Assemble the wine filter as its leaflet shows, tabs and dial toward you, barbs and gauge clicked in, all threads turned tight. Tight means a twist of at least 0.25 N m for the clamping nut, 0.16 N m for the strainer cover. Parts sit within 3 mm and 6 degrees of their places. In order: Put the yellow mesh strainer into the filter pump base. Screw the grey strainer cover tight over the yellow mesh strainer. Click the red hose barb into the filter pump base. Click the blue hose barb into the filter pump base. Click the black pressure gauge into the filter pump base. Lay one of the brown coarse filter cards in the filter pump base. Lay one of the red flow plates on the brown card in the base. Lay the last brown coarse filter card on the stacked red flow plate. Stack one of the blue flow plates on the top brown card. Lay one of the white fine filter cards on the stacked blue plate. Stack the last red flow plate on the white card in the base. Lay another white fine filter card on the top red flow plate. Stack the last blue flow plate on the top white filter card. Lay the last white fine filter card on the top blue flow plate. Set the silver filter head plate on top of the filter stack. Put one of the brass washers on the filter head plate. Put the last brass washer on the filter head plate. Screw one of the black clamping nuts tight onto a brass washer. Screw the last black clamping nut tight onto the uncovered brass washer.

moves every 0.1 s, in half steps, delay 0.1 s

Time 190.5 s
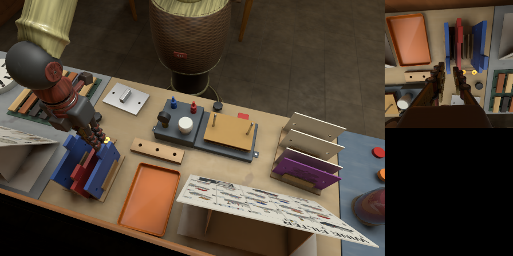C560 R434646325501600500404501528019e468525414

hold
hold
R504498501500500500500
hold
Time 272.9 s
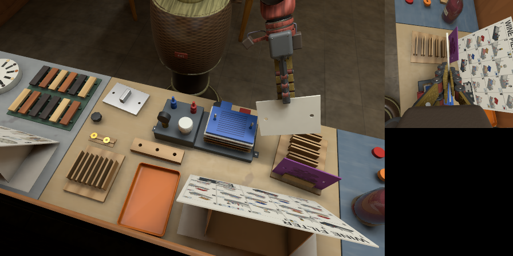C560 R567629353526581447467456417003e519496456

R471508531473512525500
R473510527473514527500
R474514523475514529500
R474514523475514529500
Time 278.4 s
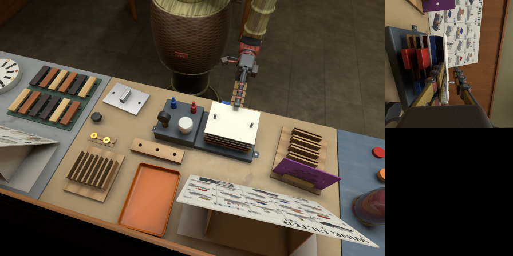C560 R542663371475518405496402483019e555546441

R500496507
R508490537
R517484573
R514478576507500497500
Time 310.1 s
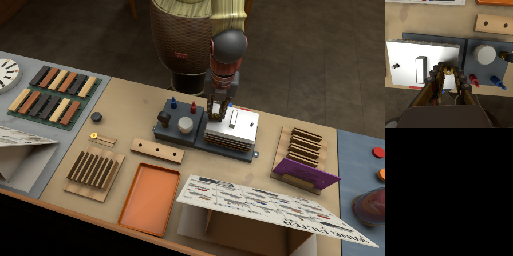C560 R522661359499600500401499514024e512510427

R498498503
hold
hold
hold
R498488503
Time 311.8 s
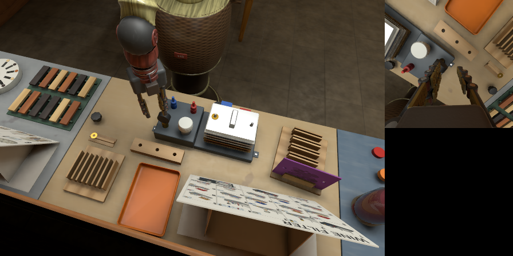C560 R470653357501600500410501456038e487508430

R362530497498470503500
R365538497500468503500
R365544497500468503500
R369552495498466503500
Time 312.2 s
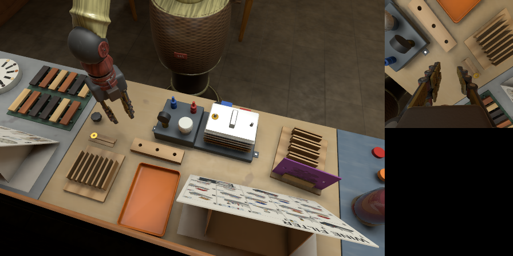C560 R442660356501600500422501438039e472514426

R373558496498466503500
R389560497499468502500
R406560497500472503500
R440558499498480503500
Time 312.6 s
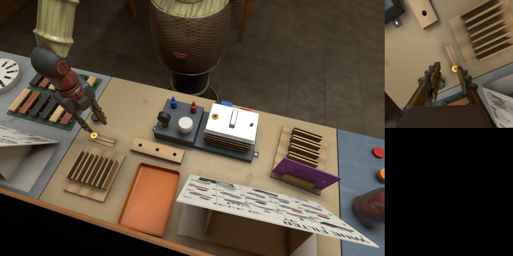C560 R417672355501600500438501421039e457527421

R473552500
R497532500
R503510500
hold
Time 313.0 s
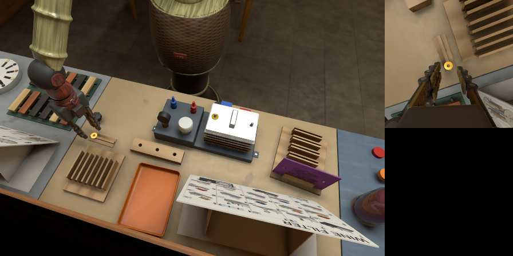C560 R412681355500600500443500418038e451535418

hold
hold
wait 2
R504496501
R507496500
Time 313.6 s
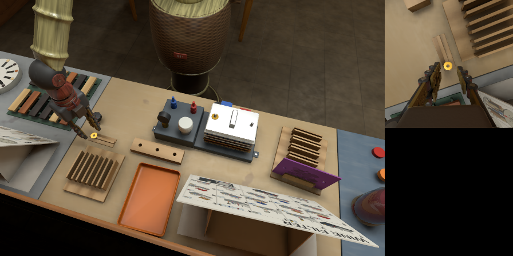C560 R411681355500600499443500418038e451535418

hold
hold
hold
R500514503502496501500
R502530504502494501500
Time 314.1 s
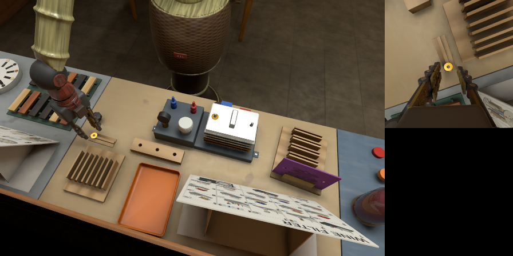C560 R412681355500600499443500418039e451535418

R503540502
R503530500500498500500
R502516501
hold
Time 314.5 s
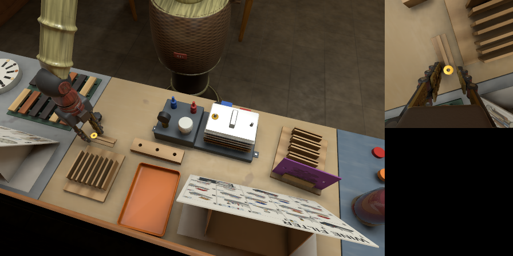C560 R412688355500600501446500416038e450540415

hold
hold
hold
R502498501
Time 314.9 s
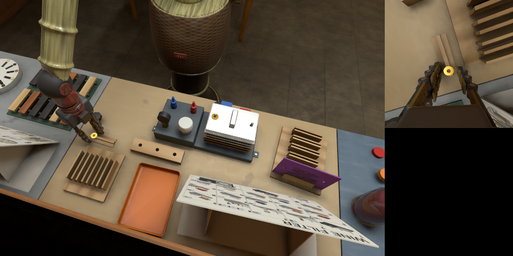C560 R412689355500600501446500416039e450541415

hold
hold
R503496502500500500480
hold
R502496501
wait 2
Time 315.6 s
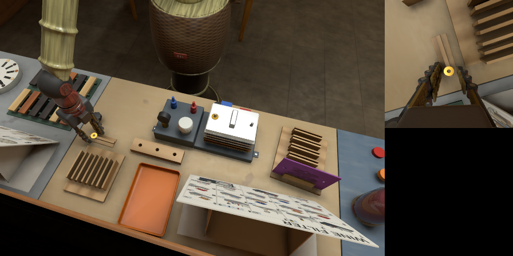C560 R412689355500600501446501416038e450541415

hold
hold
hold
hold
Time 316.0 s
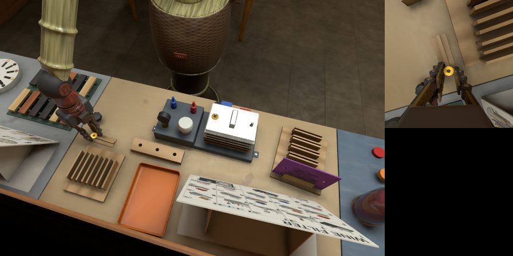C560 R412689355500600501446501416022e450541415

hold
R503492502
R513468502500504500500
R527440500500508500500
R552418495499516502500
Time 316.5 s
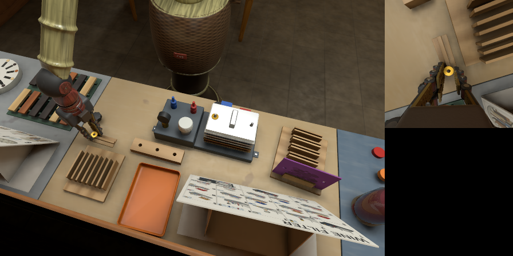C560 R413686355500600501444501417021e450540416

R576414497500522500500
R588418497500526500500
R594426496501528498500
R601436496501528498500
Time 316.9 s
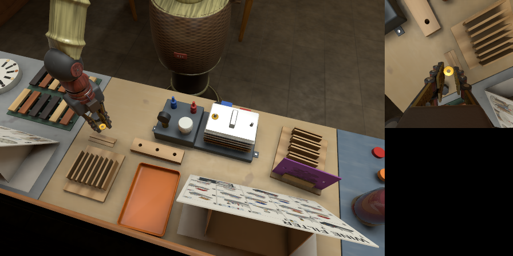C560 R428670354499600500432499426021e461526420

R606442497501528498500
R612450498501530498500
R613458500500530497500
R615466501500530497500
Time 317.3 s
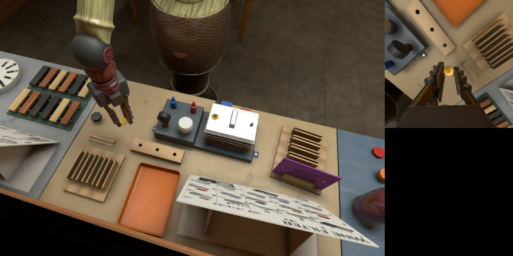C560 R449659353499600500419499442021e474516424

R613470500501528498500
R616476499501528498500
R616478499501528498500
R616482502500530497500
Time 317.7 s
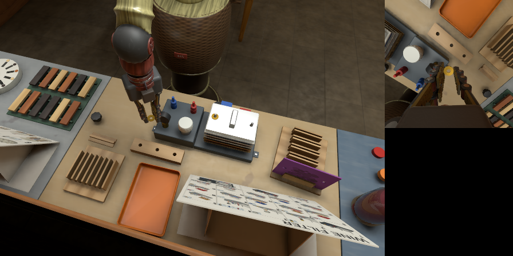C560 R473654352499600500409499459021e486511427

R616480499500530497500
R616482502501528496500
R616482502502528497500
R615486501501528498500
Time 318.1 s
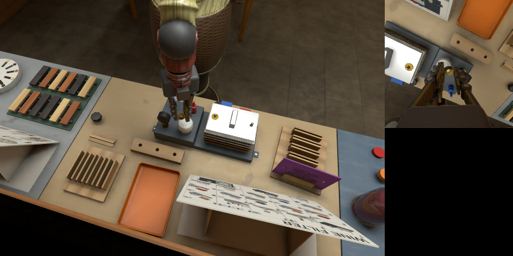C560 R497650352499600500402499479021e498508429

R616488499500530497500
R618490500500530497500
R618490500500530497500
R616494502501528498500
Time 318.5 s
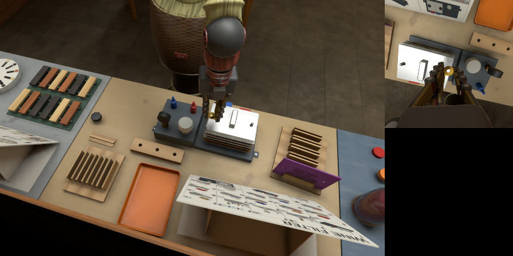C560 R521649352499600501400499500021e509508429

R615496501500528497500
R610500500500528497500
R600502500500526497500
R572512502501518498500
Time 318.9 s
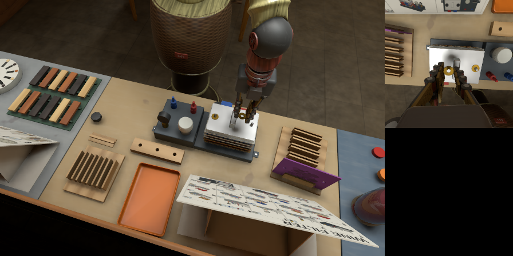C560 R544649351499600501402499520021e520510428

R543524501500510497500
R516532502500506497500
R502530501
R496518502
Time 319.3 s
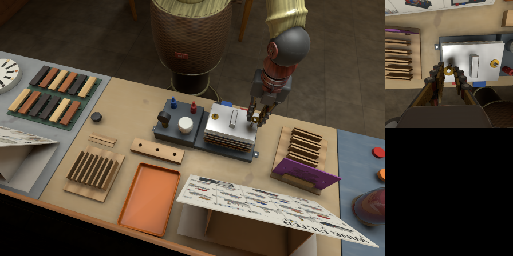C560 R552654351500600501404500527021e526514426

hold
hold
hold
hold
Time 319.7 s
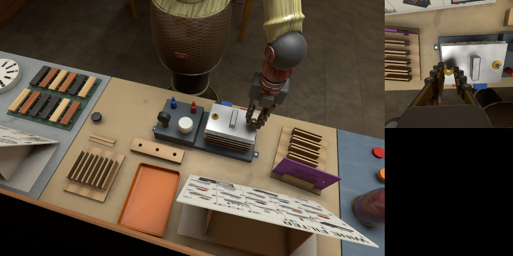C560 R552656351500600501404500527021e526515425

hold
hold
hold
R495496504
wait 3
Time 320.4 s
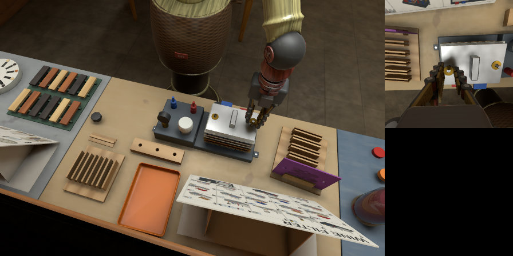C560 R552656351500600501404500527021e526515425

hold
R499500502
R499504502
R498508503
R498508503
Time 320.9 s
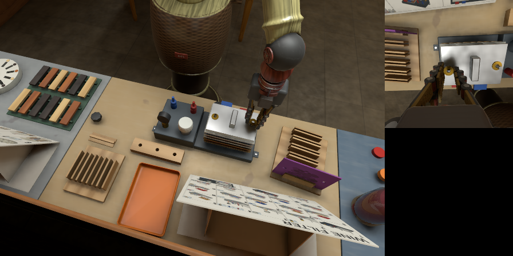C560 R552657351500600501404500527021e526516424

R498510503
R498508503
R498508503
R499508502
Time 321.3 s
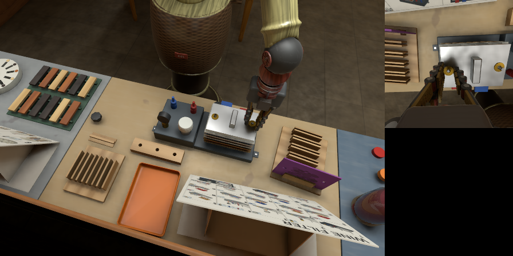C560 R552660351500600501404500527021e526517423

R499508502
hold
R499496502
hold
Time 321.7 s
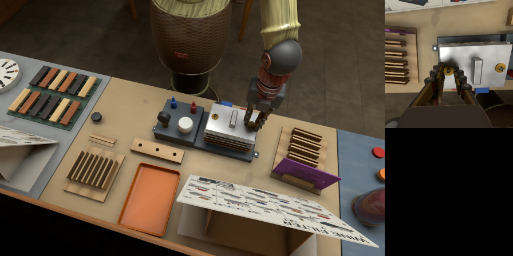C560 R552661351500600501404500527021e526518423

hold
hold
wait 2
R499496504500500500531
hold
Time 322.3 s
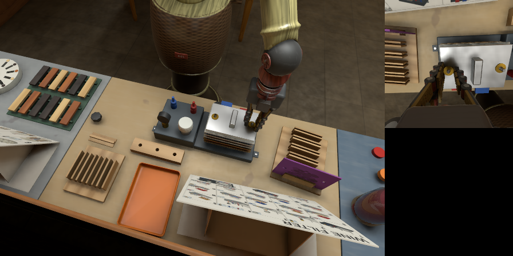C560 R552661351500600501404500527021e526518423

hold
hold
hold
hold
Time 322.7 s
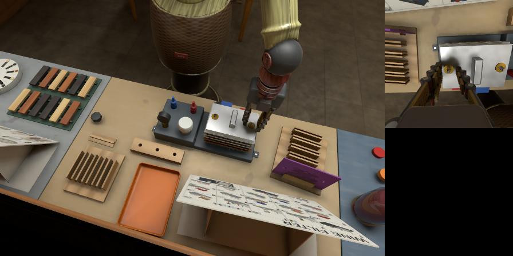C560 R552661351500600501404500527037e526518423

hold
hold
R498494503
R498482503
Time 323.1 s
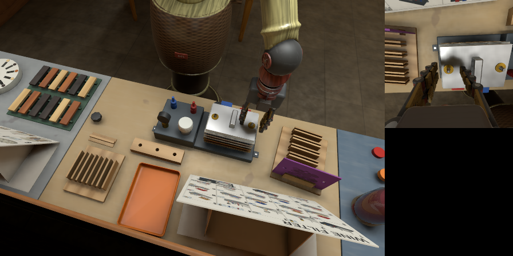C560 R552661351500600501404500527052e526518423

R497462508498490499500
R494434523498468499500
R486428551499440502500
R479446585499412502500
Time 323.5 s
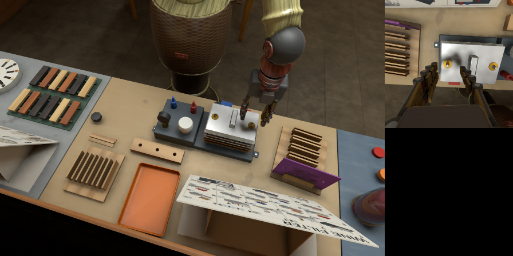C560 R551652353500600500401500513052e525513427

R472478612500396500500
R470504626500390500500
R468522624500388500500
R469534613500388503500
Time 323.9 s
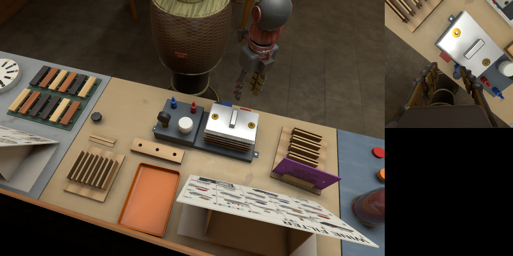C560 R546649376500600499417500444052e521502442

R468538590500388503500
R468540566500388503500
R466542544502388501500
R465546524500386500500
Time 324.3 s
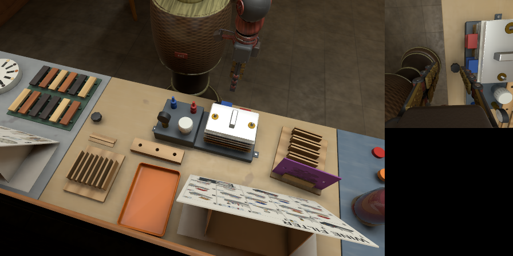C560 R539657393500600500482500402052e519500448

R464548509500386500500
R465550494499386502500
R467550484499392502500
R472548478499404502500
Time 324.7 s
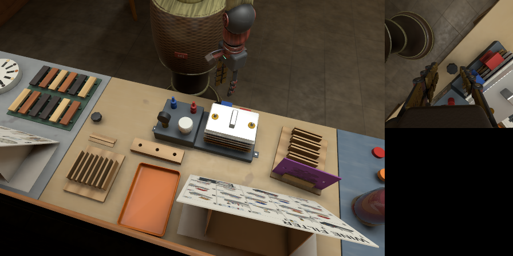C560 R533668393500600500558500418052e518505442

R476546478499426502500
R485546487500456500500
R493538495498480499500
hold
